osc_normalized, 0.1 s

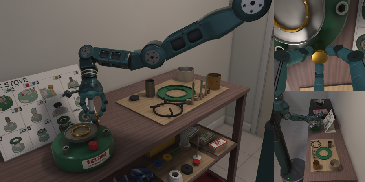R 478 376 118, 0 0 -100, 82 -58 0, 28, tips 0 -22 152, 20 11 152, -19 11 152. Base. Camera -282 750 557, 72 -57 -39, -64 -77 -6

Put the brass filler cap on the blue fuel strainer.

[0.001, -0.001, -0.002, 0.000, 0.000, 0.000, 0.83, 0.000, 0.000, 0.000, 0.000, 0.000, 0.000, 0.000, 0.000, 0.000, 0.000, 0.000, 0.000]
